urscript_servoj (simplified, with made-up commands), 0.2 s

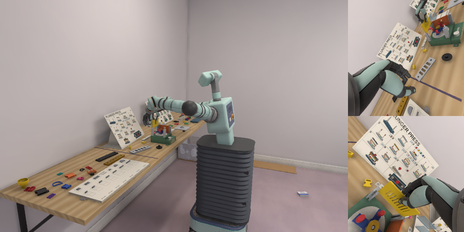R joints 82 24 -45 88 74 -118 99, 602 3 186, 4 0 -100, 100 3 4, 0, tips 13 34 105, 20 46 105, 5 46 105. L joints 119 113 -103 113 128 -61 8, 465 388 251, 0 0 -100, -88 48 0, 23, tips 12 -22 105, 20 -57 105, 6 -57 105. Torso joints 189. Base. Camera -334 1812 687, 38 -90 -22, -92 -39 1
right: servoj([1.4289, 0.4187, -0.7849, 1.5322, 1.2921, -2.0540, 1.7309])
right: rq_move(255)
right: set_thumb([0.013, 0.034, 0.105])
right: set_index([0.020, 0.046, 0.105])
right: set_middle([0.005, 0.046, 0.105])
left: servoj([2.0774, 1.9777, -1.7972, 1.9799, 2.2297, -1.0714, 0.1357])
left: rq_move(183)
left: set_thumb([0.012, -0.022, 0.105])
left: set_index([0.020, -0.057, 0.105])
left: set_middle([0.006, -0.057, 0.105])
set_torso([0.189])
set_base([0.000, 0.000, 0.0000])

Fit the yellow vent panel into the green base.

right: set_thumb([0.014, 0.046, 0.100])
right: set_index([0.019, 0.041, 0.103])
right: set_middle([0.005, 0.041, 0.103])
left: set_thumb([0.012, -0.021, 0.105])
